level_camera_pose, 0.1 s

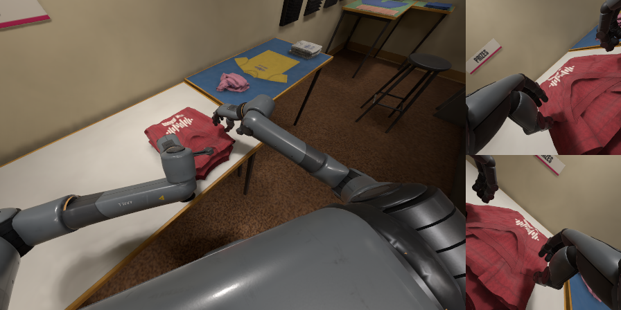R -47 473 484, -25 95 18, -76 -31 57, 32, tips 16 22 124, 26 71 125, 6 71 125, -15 71 121. L -209 468 340, -18 95 26, 54 32 -78, 32, tips 16 -23 123, 26 -71 125, 6 -71 125, -15 -71 121. Base. Head -20 55. Camera 609, 0 82 57, 100 0 0
R488618371475595518424469557032t500500500i500500500m500500500r500500500 L448617335482595526554532422032t500500500i500500500m500500500r500500500 B500500500 E500500

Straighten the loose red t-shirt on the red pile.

R488621372474595519424468556032 L447619335482594528551533421032
